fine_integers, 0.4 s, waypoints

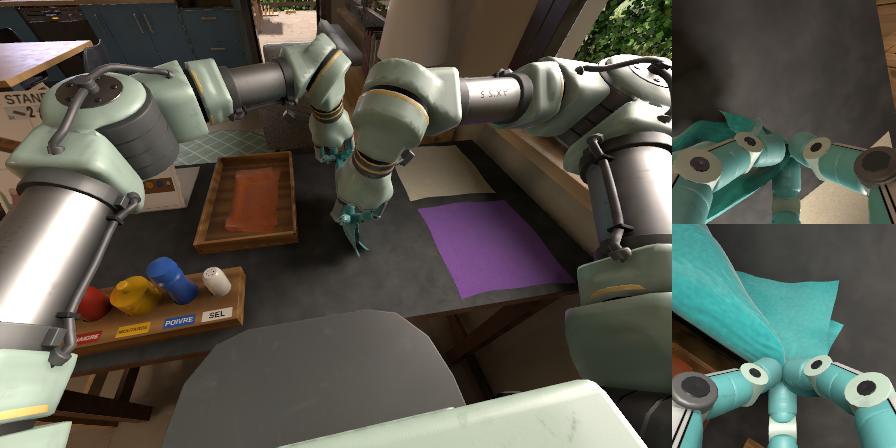R 422 -100 133, 26 11 -96, -97 4 -25, 2, tips 0 -10 147, 8 3 146, -8 4 146. L 630 -106 135, 40 -16 -90, 92 9 39, 4, tips 0 12 147, 8 -4 145, -8 -3 146. Base. Head -10 48. Camera 104 -15 477, 65 -12 -75, -17 -98 0
42199,-10048,13255,-20114,20573,-1520,224,0,-1022,14683,780,280,14577,-810,359,14615,62961,-10615,13477,18717,19758,2241,385,0,1240,14709,758,-362,14547,-844,-305,14593,0,0,0,-1745,8388

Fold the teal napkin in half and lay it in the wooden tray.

44045,-9493,17282,-20067,20604,-1190,0,0,-936,14646,418,248,14420,-421,205,14435,65086,-9776,17379,18208,19209,1727,0,0,1266,14637,391,-262,14383,-371,-245,14388,-39,14,0,-1761,8389
